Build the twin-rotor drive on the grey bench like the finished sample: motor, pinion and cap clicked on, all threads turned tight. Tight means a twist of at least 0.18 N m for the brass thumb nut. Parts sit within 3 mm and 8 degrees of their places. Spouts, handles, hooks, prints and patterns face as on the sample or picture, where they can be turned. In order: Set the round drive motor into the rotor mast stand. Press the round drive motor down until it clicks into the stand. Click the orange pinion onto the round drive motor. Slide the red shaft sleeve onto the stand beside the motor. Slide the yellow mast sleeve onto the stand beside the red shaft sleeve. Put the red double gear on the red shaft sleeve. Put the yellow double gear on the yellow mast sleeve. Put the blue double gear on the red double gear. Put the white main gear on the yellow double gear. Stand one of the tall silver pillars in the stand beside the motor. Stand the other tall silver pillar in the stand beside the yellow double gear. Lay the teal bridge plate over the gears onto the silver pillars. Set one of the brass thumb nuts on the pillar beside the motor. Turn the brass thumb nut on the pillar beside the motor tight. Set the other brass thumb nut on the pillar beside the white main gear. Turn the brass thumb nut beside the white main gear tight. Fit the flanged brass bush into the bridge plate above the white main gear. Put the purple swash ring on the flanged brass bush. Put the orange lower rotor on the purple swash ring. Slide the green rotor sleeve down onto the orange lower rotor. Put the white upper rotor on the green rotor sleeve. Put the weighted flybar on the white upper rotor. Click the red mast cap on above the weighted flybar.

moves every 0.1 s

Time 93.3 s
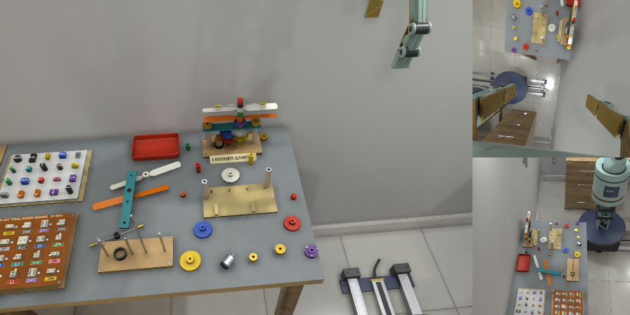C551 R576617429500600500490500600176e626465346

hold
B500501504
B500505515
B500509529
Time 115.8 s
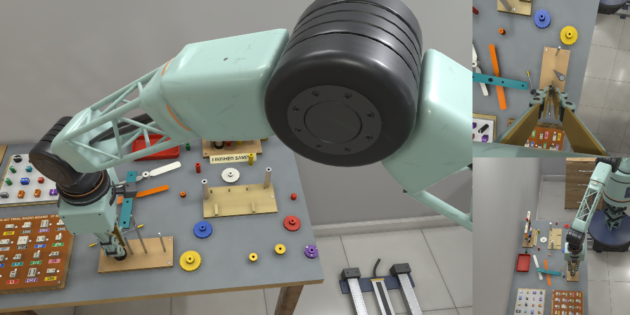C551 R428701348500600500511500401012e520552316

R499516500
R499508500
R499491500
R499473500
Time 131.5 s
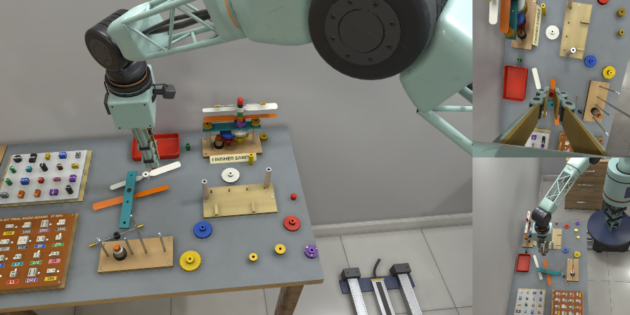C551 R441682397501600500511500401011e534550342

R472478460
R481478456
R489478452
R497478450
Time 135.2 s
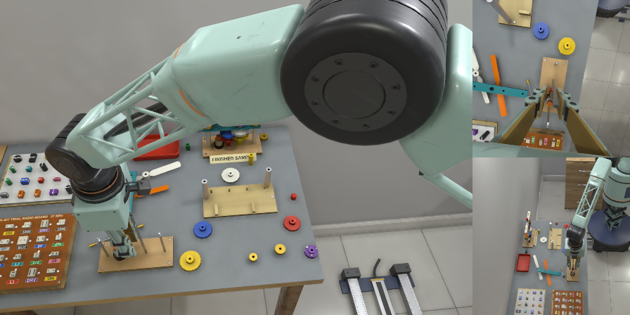C551 R435698348500600500511500401025e525544316

R501453500
R500449500
R500447500
R501448501
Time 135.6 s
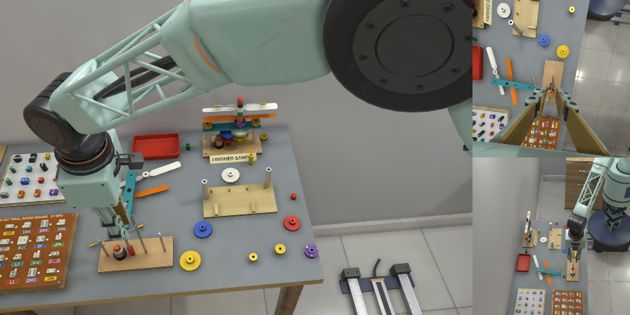C551 R435676348499600500511500401025e531531314

R504453504500499499500
R509461509500498499500
R516474516499497499500
R522486522499497499500
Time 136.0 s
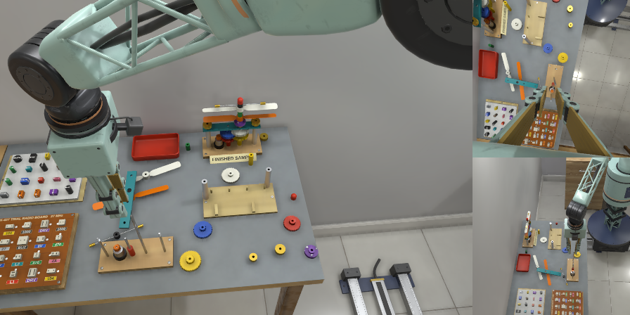C551 R439659352500600500514501401025e538522314

R528499529499497499500
R533508533500497499503
R536515536500497500500
R536518535500497500500
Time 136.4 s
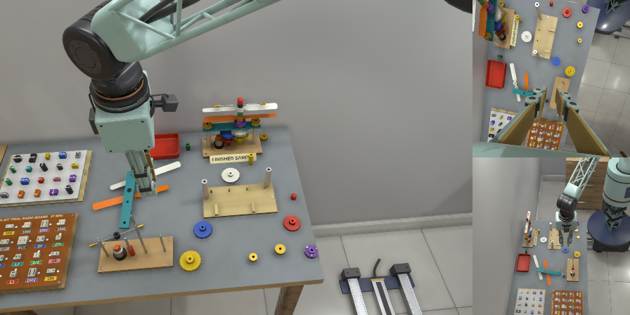C551 R452661366499600500518500402027e545518322

R536518535500497499500
R535518534501497499500
R535518534501496499500
R536518535501496499500
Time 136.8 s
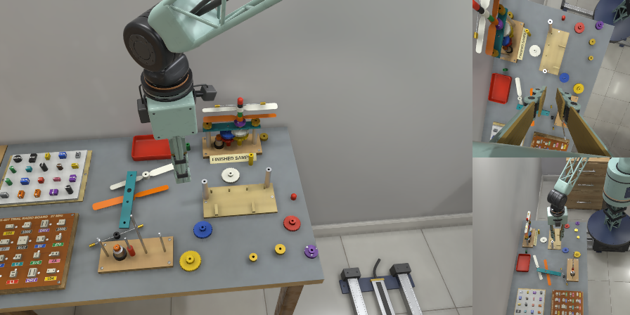C551 R468669382499600499523500403028e551517332

R535519535501497499500
R536519535500497499500
R535518535501497499500
R536519535501497499500
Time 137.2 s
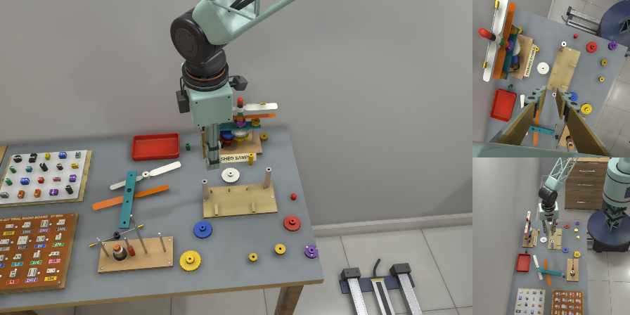C551 R483678397500600499528499404028e557518344

R535519534501496500500
R536519535501496500500
R535520534501497499500
R532521532501497499500
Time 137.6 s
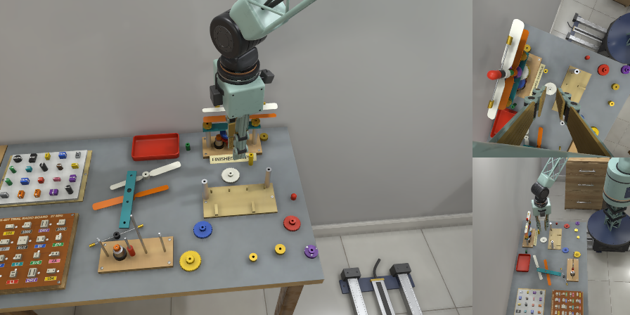C551 R499686413499600499534499406028e563522355

R525520525
R518518517501498499500
R510513510
R504508504
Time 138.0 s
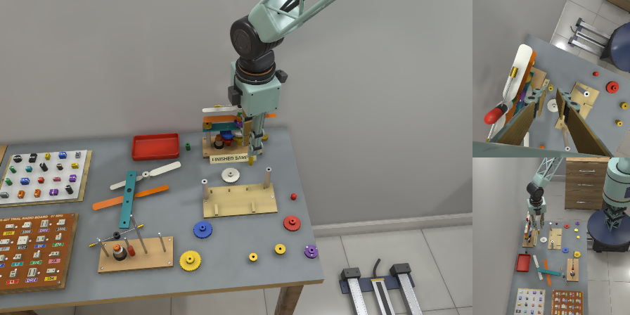C551 R507694421500600499537499407028e566526363

R501503501
hold
hold
hold
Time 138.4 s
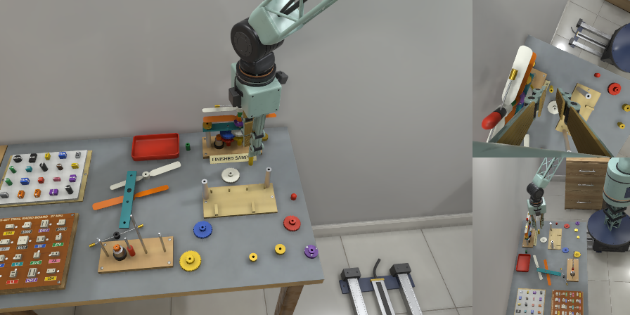C551 R507695422500600500536500407028e566527363

R500505499
R500510499
R500515500
R500518500
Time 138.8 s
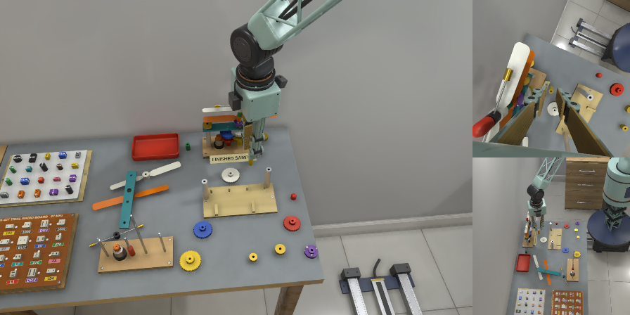C551 R507699421501600500536500407028e565529364

R500516500
R500512500
R500508500
R500506500
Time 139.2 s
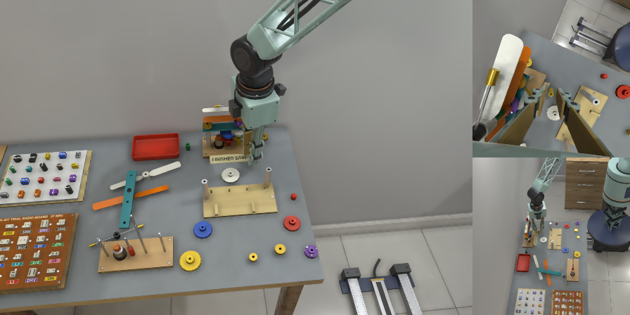C551 R507705421500600500536500407028e563533365

hold
R500500500
R500500500500500501472
hold
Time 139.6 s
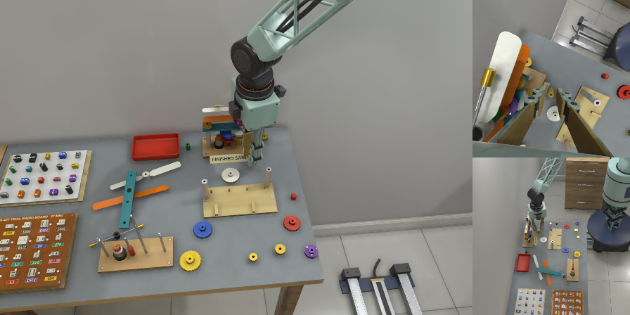C551 R507705421500600500536500407028e563533365

R500500500
hold
hold
hold
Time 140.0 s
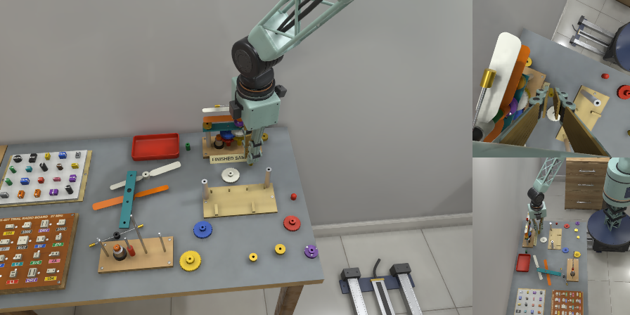C551 R507705421500600500536500407012e563533365

hold
hold
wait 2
R500494500
R499487499
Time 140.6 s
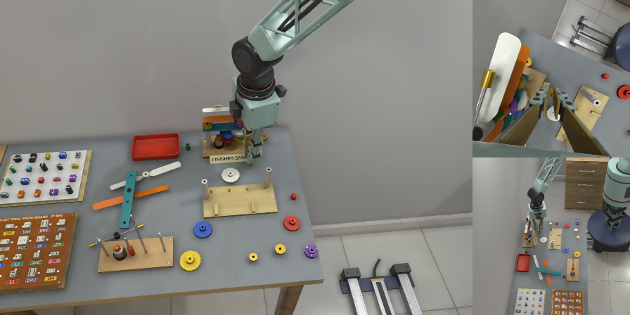C551 R507704421500600500536500407012e563532365

R494478493500501499500
R487472486500502499500
R479468477500503499500
R473470471500504500500
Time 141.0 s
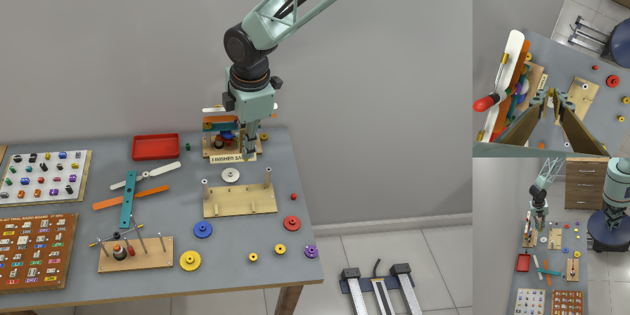C551 R502693415500600500534500406012e563525358

R469473467499503500500
R469475465499503500500
R468476465499504500500
R468476465499504500500
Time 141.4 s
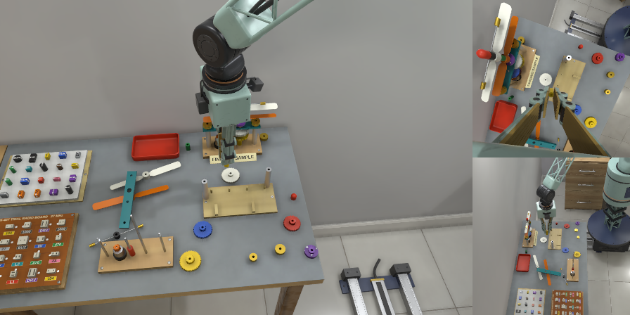C551 R489681400500600501528501404012e559518346

R468476466499503500500
R468476466499503501500
R468476465499504501500
R468477465499504501500
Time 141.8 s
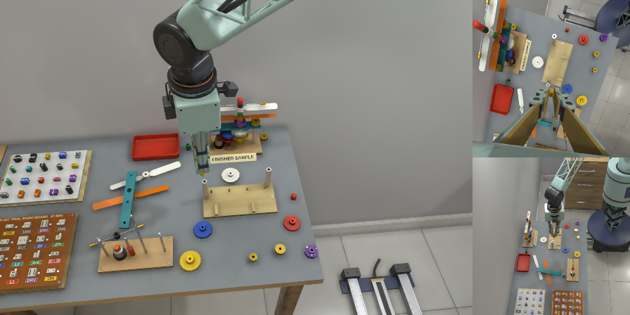C551 R475671385500600501523501403012e554514334

R468477465499503500500
R468477466499503500500
R467476466499503501500
R468476465499504501500
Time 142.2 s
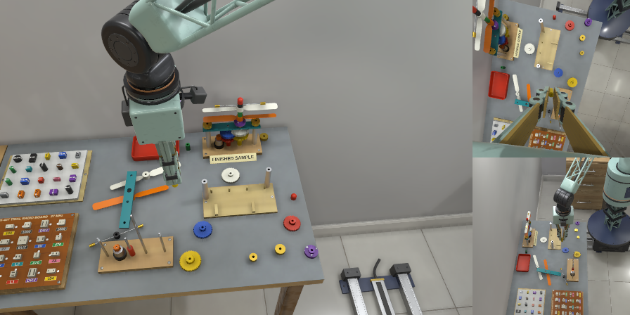C551 R461660369500600501518501402012e550513323

R468477465499504501500
R468480466499503501500
R472487470499503501500
R477494475
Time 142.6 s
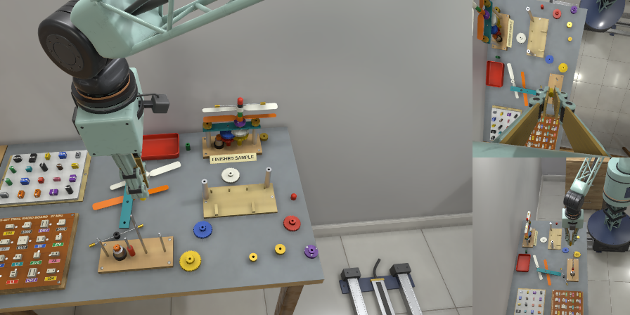C551 R448651354500600501512501401012e545513314

R485505483499501501500
R491513491
R496518496
R499516499
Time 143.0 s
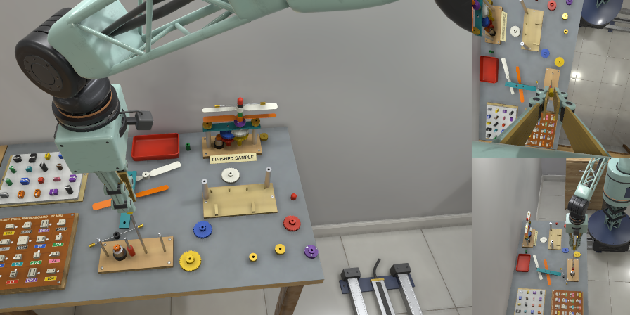C551 R443656349500600500511500401012e541517312

R500511500
R500505501
hold
hold
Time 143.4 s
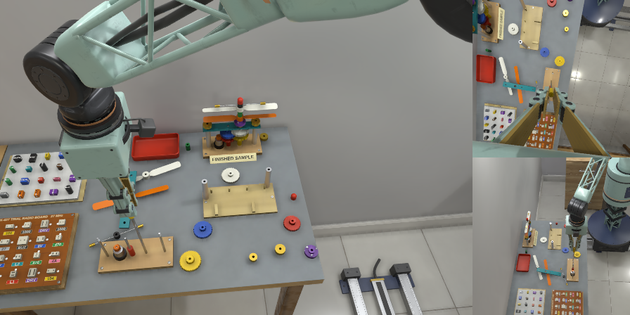C551 R443659349499600500511500401012e541518312

hold
R500507500
R500516500
R500527500
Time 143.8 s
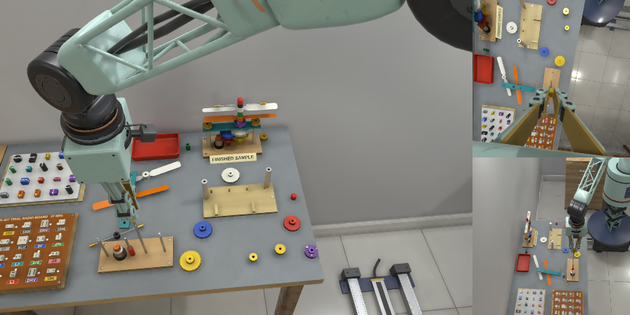C551 R443663349500600500511500401012e540519313

R500535500
R500541500
R500544500
R500545500
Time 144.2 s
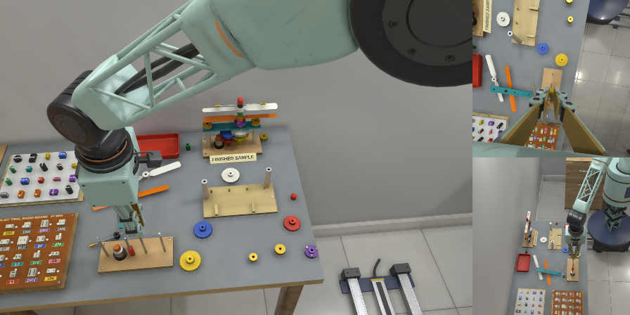C551 R443682349500600500511500401012e534528315

R500544500
R500538500
R500532500
R501524500
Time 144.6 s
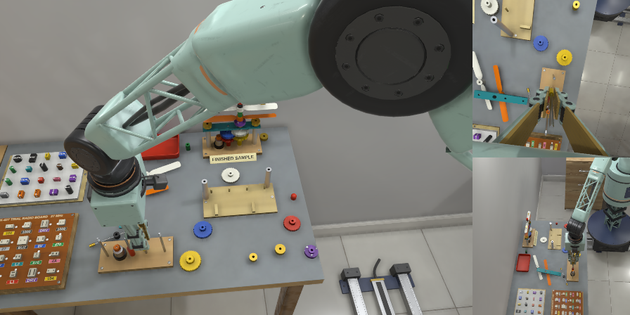C551 R443698349499600500511500401012e529537317

R501519500
R500512500
R500506500500500500514
R500502500
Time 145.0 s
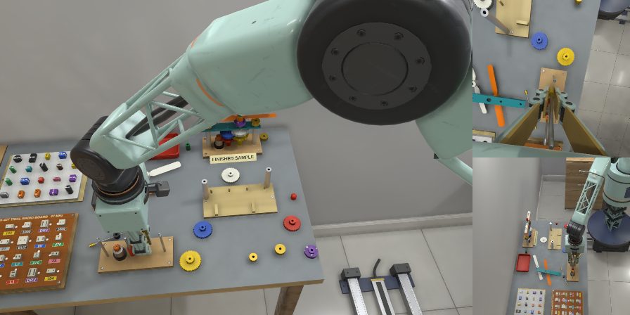C551 R443702349499600500511500401012e527540318

hold
hold
hold
hold
hold
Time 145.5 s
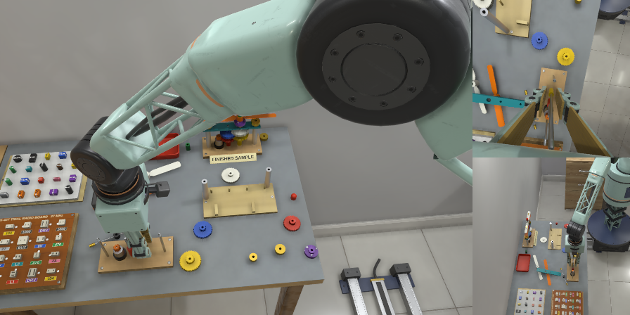C551 R443702349499600500511500401026e527540318

R500494500
R500486500
R501473500
R502464500
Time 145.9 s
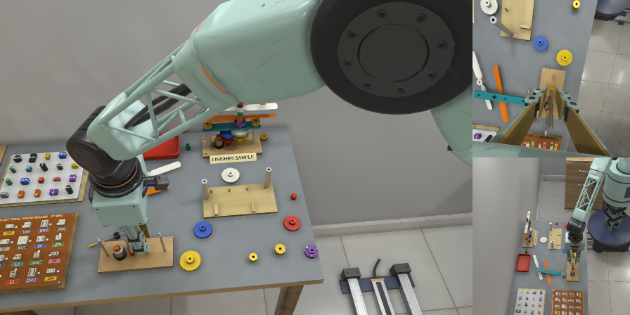C551 R443694349499600500511500401026e529536317

R506462501
R511467502
R518479502
R526490503
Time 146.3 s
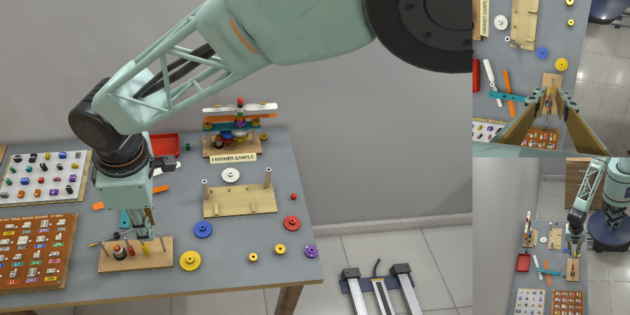C551 R450682350498600500511500401026e536525316

R536501506
R545505509
R549507512
R550508512500500498503
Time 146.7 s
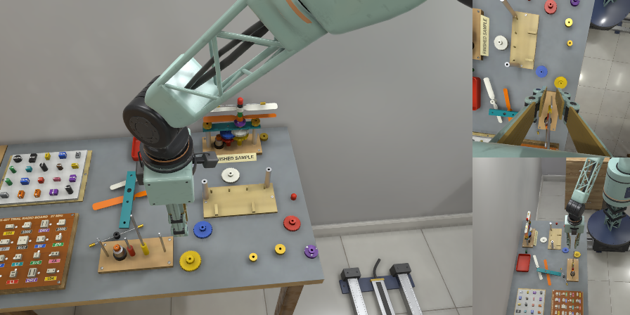C551 R469685355498600500511500401026e544516319

R550509513
R550509512
R551509513
R551509512
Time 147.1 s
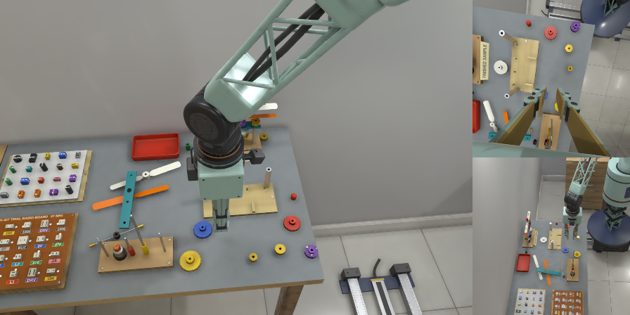C551 R491689360498600500511501401029e553510325

R550510513
R549509513500501498500
R550510513
R550510513
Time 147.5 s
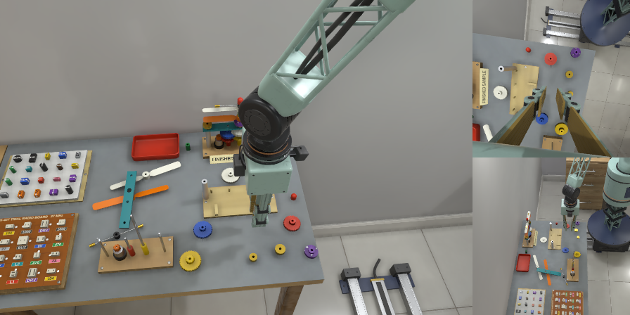C551 R513693366498600500510500401029e562506332

R549511513
R546512512
R537514509
R526514506
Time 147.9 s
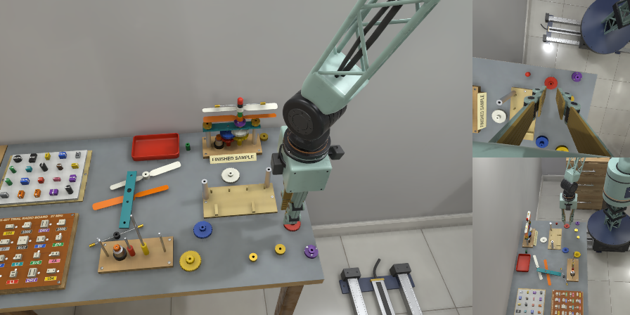C551 R531698371498600500511500401029e569505341

R514511504
R506507502
R501504500
hold
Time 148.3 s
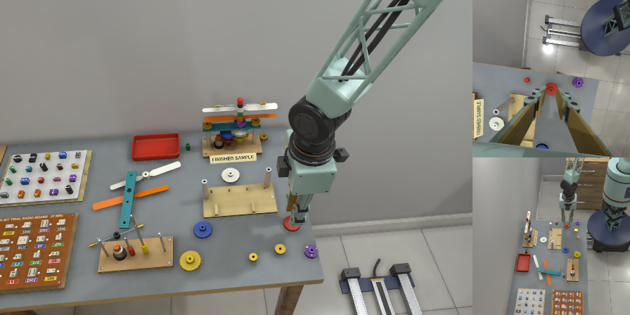C551 R534701372500600500510500401029e569507343

hold
hold
R500506500
R500513500
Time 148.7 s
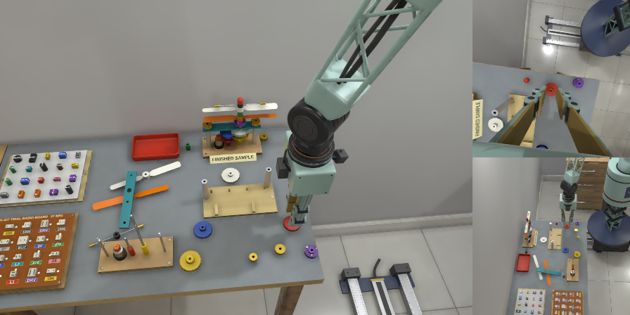C551 R534703372500600500510500401029e568508343

R500517500
R500515500
R500510500
R500506500
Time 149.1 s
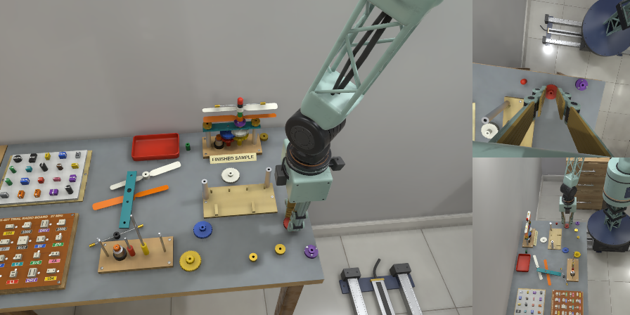C551 R533709372500600500510500401029e565513346

R500502500
hold
hold
R500500500500500500471
hold
